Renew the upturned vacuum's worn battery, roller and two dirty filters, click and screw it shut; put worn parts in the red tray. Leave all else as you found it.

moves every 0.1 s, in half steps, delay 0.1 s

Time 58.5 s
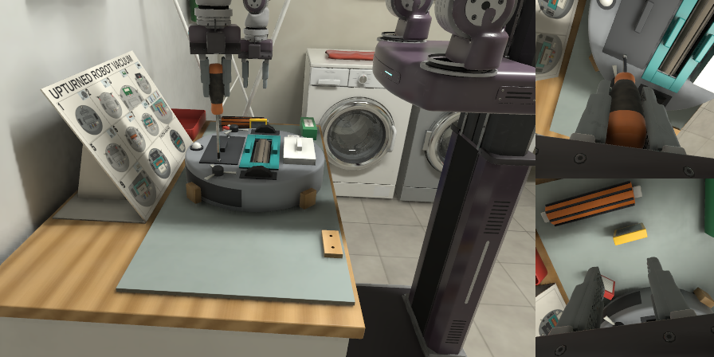C527 R494574532501600500600499495047e538462528 L476555442501600500600499506030e533458435

L506496501500614500500
L504498502500616500500
L503498501500616500500
L503498498500618500500
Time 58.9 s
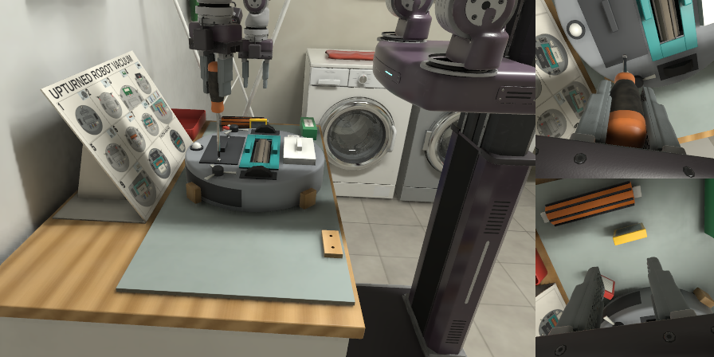C527 R494573532501600500600499495047e538462528 L477555442501600500570500429030e533457435

L503498498500618500500
L504498500500618500500
L504498500500620500500
L503498498500618500500
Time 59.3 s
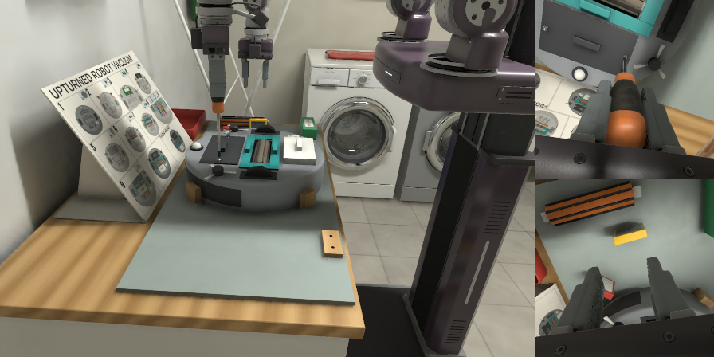C527 R494573532501600500600499495047e538462528 L477555442501600500489500401030e533457435

L503498498498618501500
L503496498498618501500
L503496498500618500500
L501498497500620500500
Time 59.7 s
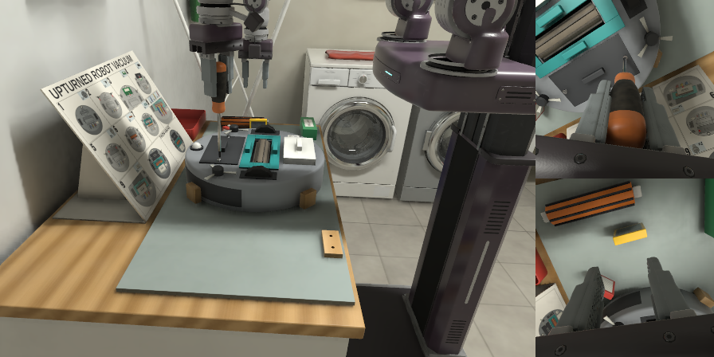C527 R494573532501600500600499495047e538462528 L477555442501600500417501444030e533457435

L501498497500620500500
L501498497500618500500
L501498497501618502500
L502498499501618502500
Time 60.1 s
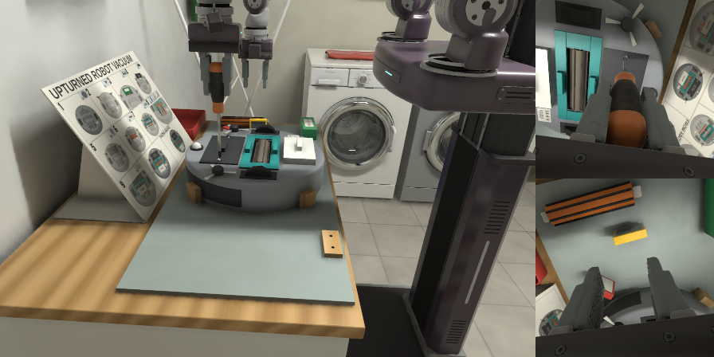C527 R494574532501600500600499495047e538462528 L477555441501600500404501529030e533457434

L502498499498618501500
L500498500498618501500
L500498500500618500500
L500498500500610500500
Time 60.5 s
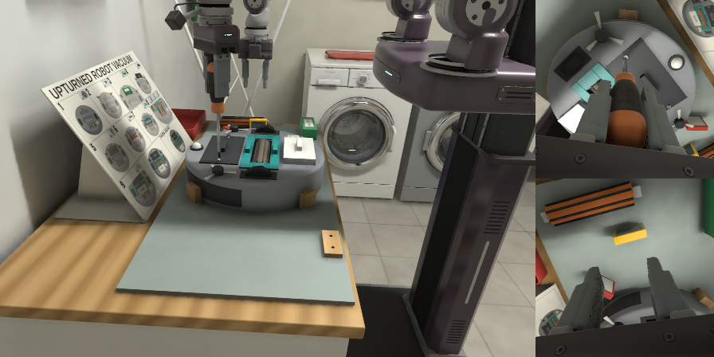C527 R494574532501600500600499495047e538462528 L477555441501600499461501592030e533457435

L500506500501570502500
L503514501501518502500
L504510500500454500500
L503504498500408500500
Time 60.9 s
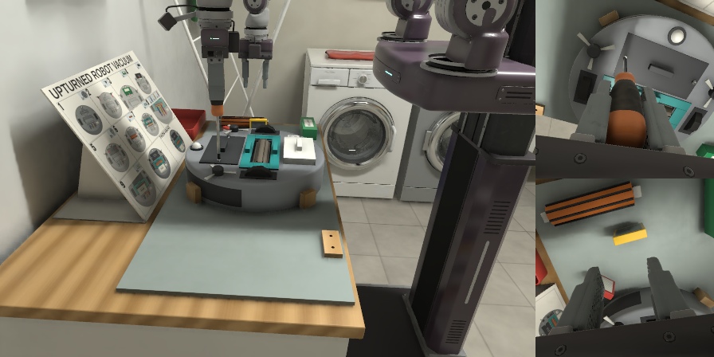C527 R494573532501600500600499495047e538462528 L477557442500600500476500597030e532458435

L503502498502386499500
L503502498500382500500
L504502500500382500500
L504502500500380500500
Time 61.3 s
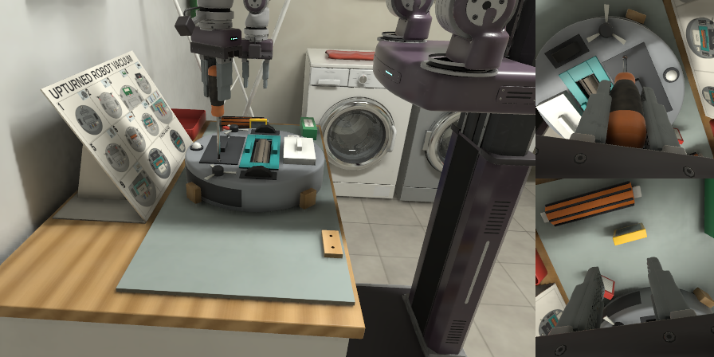C527 R494574532501600500600499495047e538462528 L477557442500600500412500547030e533458435

L504502500502380499500
L504502500502380499500
L503502501502380499500
L504502502501380497500
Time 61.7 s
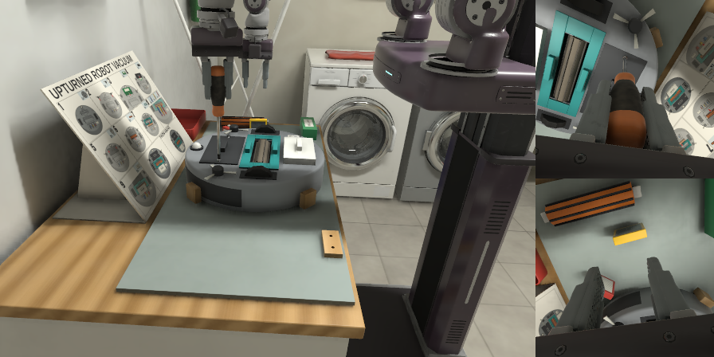C527 R494574532501600500600499495047e538462528 L477557442500600500408500461030e533458435

L504502502502380499500
L504502502502380499500
L501502502502382499500
L501502502502382499500
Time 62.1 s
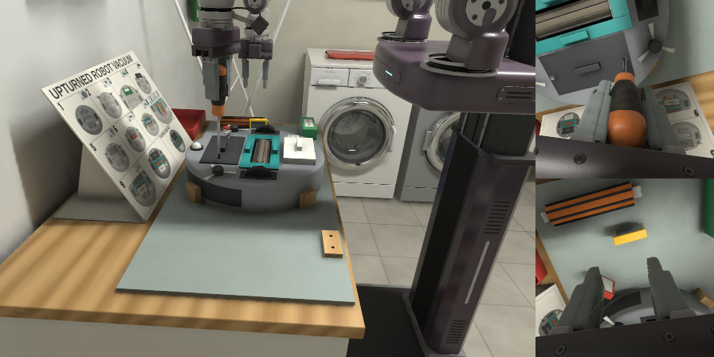C527 R494573532501600500600499495047e538462528 L477557442500600500471500404030e533458435

L501502502500380500500
L501502502500380500500
L500502500501380502500
L502502499501382502500
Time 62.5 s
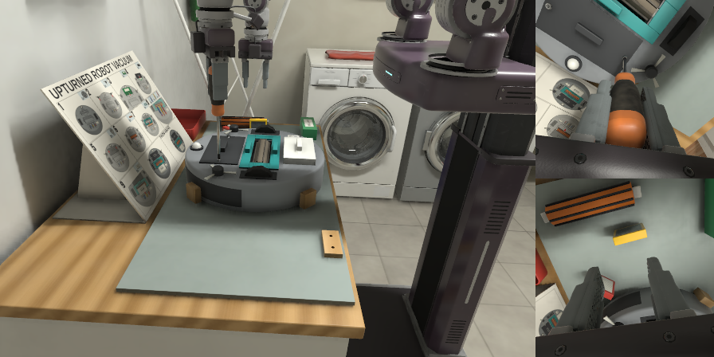C527 R494574532501600500600499495047e538462528 L477556442501600500556499417030e532458435

L501502497501382502500
L501502497501380502500
L499502498500380500500
L501502497500388500500
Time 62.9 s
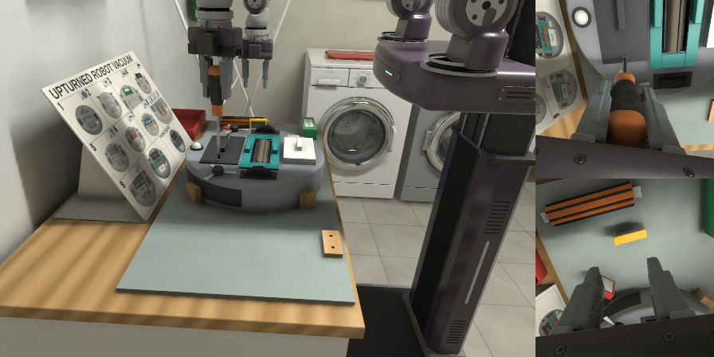C527 R494574532501600500600499495047e538462528 L477556442501600500599499490030e532458435

L502502499500430500500
hold
L502502499498496501500
hold
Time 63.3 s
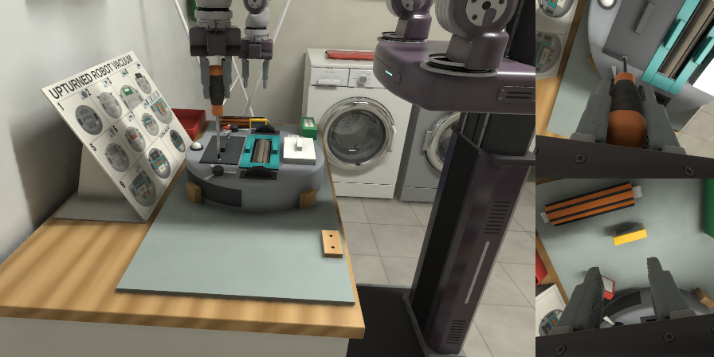C527 R494573532501600500600499495047e538462528 L476556442501600500598499521030e532458435

hold
L502494499
L502486499500508500500
L502484499500548500500
L504492500500592500500
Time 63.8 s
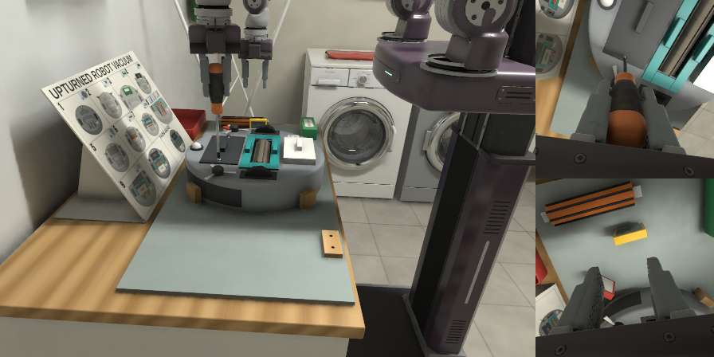C527 R494574532501600500600499495047e538462528 L476555442501600500600499506030e533457435

L506496501500614500500
L506498501500618500500
L504498500500618500500
L503498498500618500500
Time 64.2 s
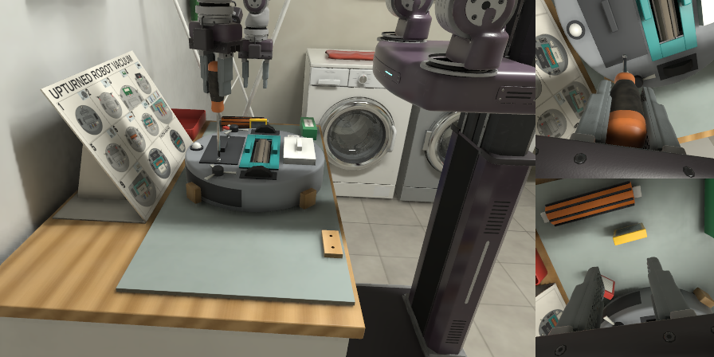C527 R494573532501600500600499495047e538462528 L477555442501600500570500429030e533457435

L503498498500618500500
L504498500500618500500
L504498500500618500500
L503498498498620501500
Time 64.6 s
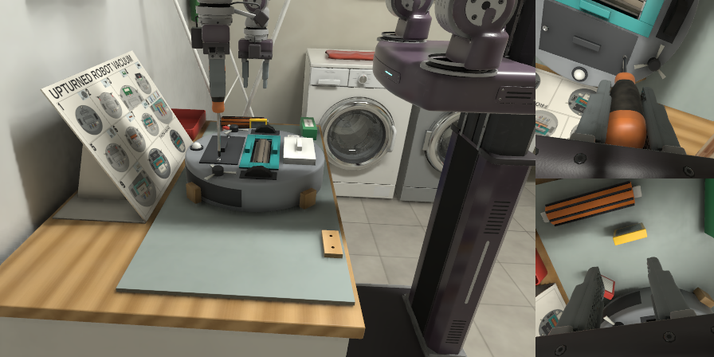C527 R494573532501600500600499495047e538462528 L477555442501600500490500401030e533457435

L502498496498618501500
L502498499500618500500
L502498499500618500500
L501498497500618500500
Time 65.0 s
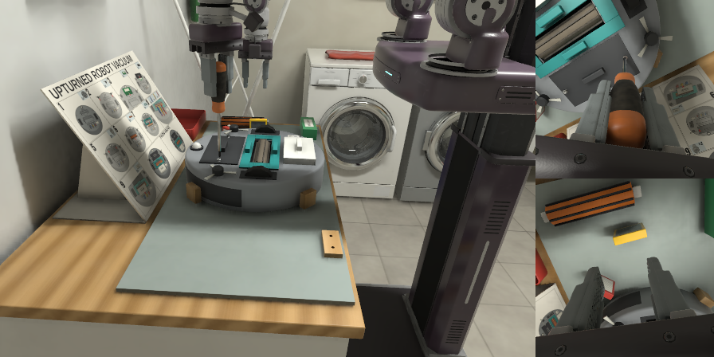C527 R494574532501600500600499495047e538462528 L477555442501600500417501444030e533457435

L502496496500618500500
L502496499501618502500
L502498499501620502500
L501498497498618501500
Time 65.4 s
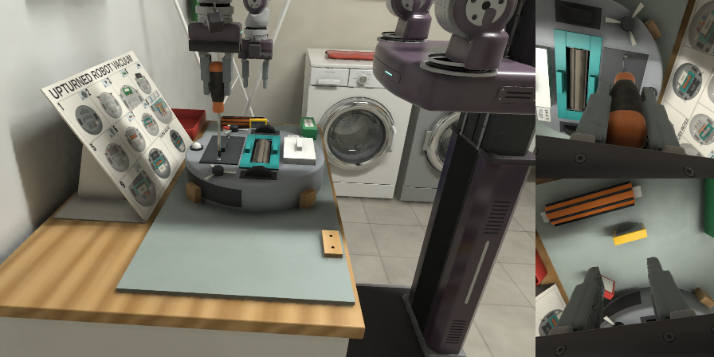C527 R494573532501600500600499495047e538462528 L477555442501600500404501529030e533457434

L499498498498618501500
L500498500500618500500
L501498502500618500500
L500500500501610502500
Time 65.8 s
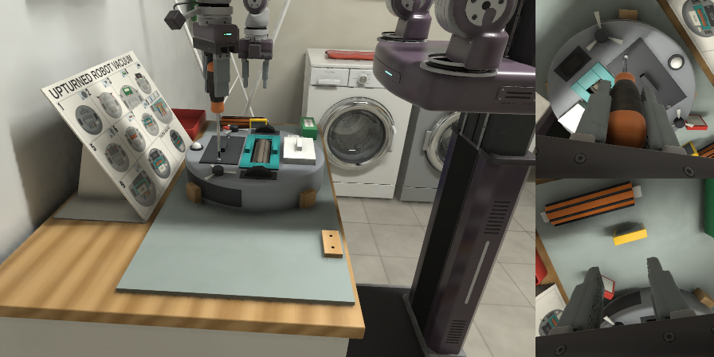C527 R494574532501600500600499495047e538462528 L477555442501600500461501592030e533457435

L502506499501570502500
L503514498500518500500
L504510500500456500500
L503504498500408500500
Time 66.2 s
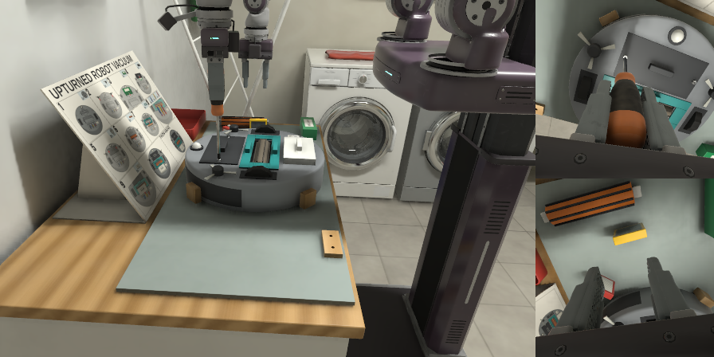C527 R494573532501600500600499495047e538462528 L477556442500600500477500597030e532458435

L503502498500386500500
L503502498500380500500
L504502500500380500500
L504502500499380498500
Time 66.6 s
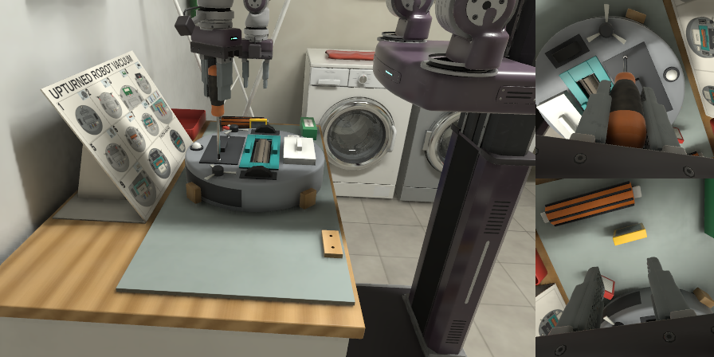C527 R494574532501600500600499495047e538462528 L477556442500600500412500547030e533458434

L503502501499380498500
L504502500500378500500
L504502500500380500500
L503502501502380499500
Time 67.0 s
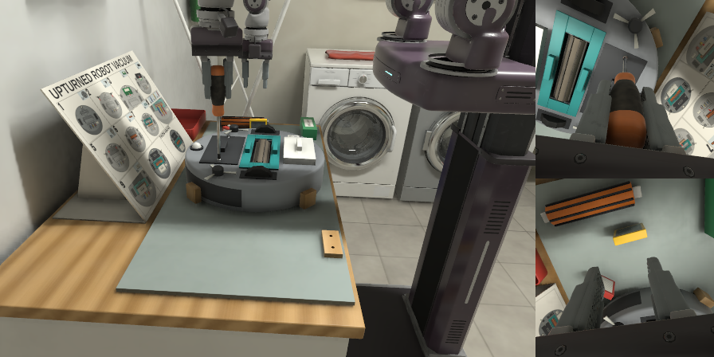C527 R494574532501600500600499495047e538462528 L477556442500600500408500461030e533458435

L503502501502380499500
L503502501502380499500
L501502502500380500500
L501502502500380500500
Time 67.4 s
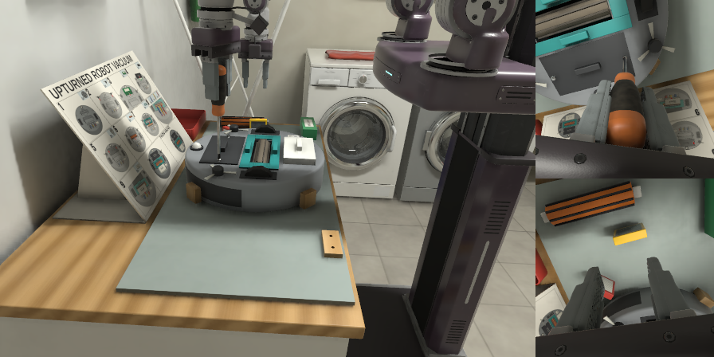C527 R494574532501600500600499495047e538462528 L477556442500600500471500404030e533458435

L501502502502380499500
L500502500503380501500
L500502500501380502500
L500502500501380502500
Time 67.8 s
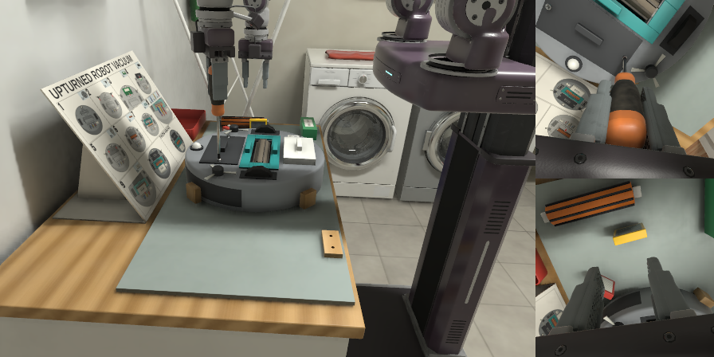C527 R494573532501600500600499495047e538462528 L477556442501600500555500416030e532458435

L500502500500380500500
L500502500500380500500
L502502499501380502500
L501502497501386502500
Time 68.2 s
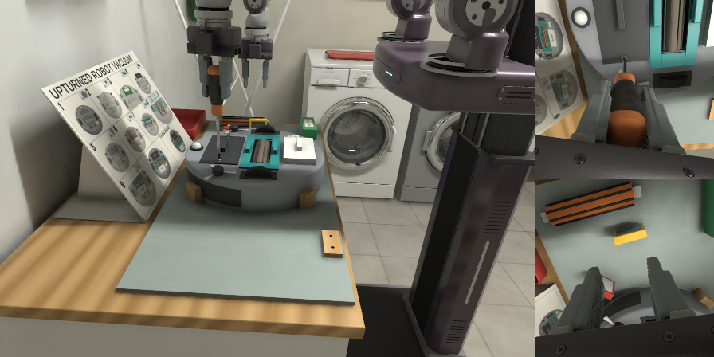C527 R494574532501600500600499495047e538462528 L477556442501600500599499489030e532458435

L501502497500428500500
L502502499
L502502499498494501500
hold
